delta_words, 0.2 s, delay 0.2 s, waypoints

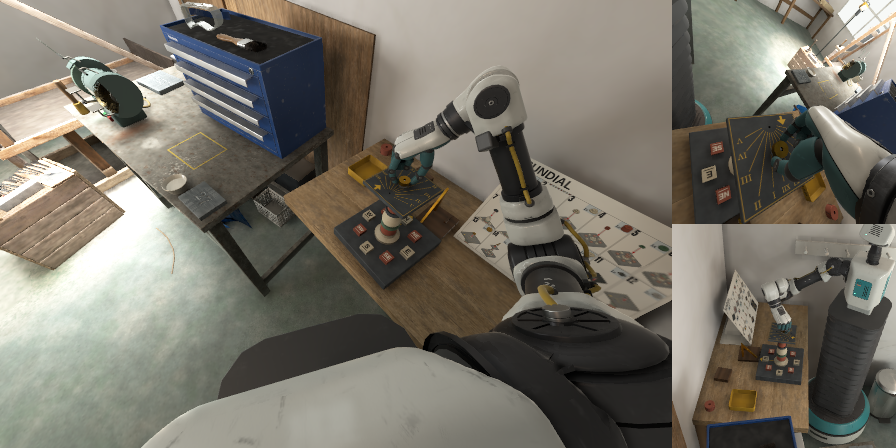R 163 396 403, 2 100 -1, -99 2 11, 16, tips 15 25 124, 15 67 125, 7 45 69, -10 42 62, -21 40 56. Base. Camera 679, 0 82 57, 100 0 0

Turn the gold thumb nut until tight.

R left 1 close 7t482506500i517495500m500500499r500500500l500500500
